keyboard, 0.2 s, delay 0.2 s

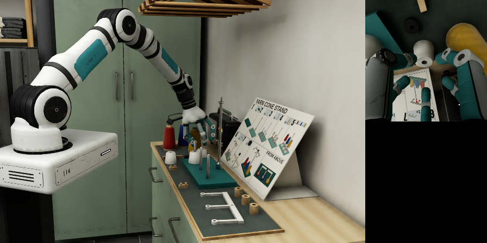R 83 376 1433, 34 94 2, 80 -30 52, 59, tips 0 -38 147, 36 -12 147, 22 30 147, -22 31 147, -36 -12 147. Base. Camera 463, 0 20 98, 100 -1 0

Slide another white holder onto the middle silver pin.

> f3 s1
